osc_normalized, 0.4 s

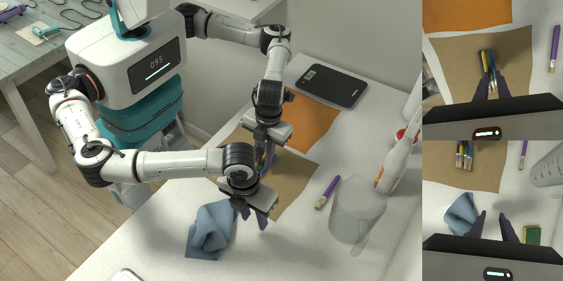R 612 -155 1002, 8 18 -98, 100 2 9, 39. L 504 47 957, 1 0 -100, 100 4 1, 20. Base. Camera 864 -595 1837, -44 51 -74, 77 64 -3

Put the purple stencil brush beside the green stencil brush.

[0.000, 0.000, 0.000, 0.000, 0.000, 0.000, 0.39, 0.303, 0.094, 0.065, -0.031, -0.117, 0.000, 0.55, 0.000, 0.000, 0.000]
